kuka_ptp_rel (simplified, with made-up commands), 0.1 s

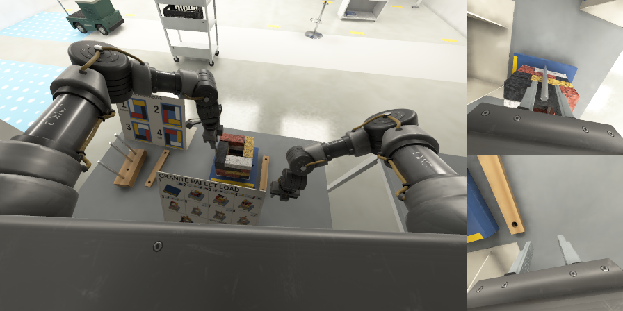R joints 72 26 -124 113 -56 -31 2, 342 -201 78, 0 0 -100, -15 -99 0, 50. L joints 90 11 -113 87 -67 2 70, 533 107 220, -1 -1 -100, 99 -10 -1, 30. Torso joints 922. Base. Camera 118 3 802, 52 2 -86, 4 -100 0

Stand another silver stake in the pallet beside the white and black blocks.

L: GRIP(31.6)
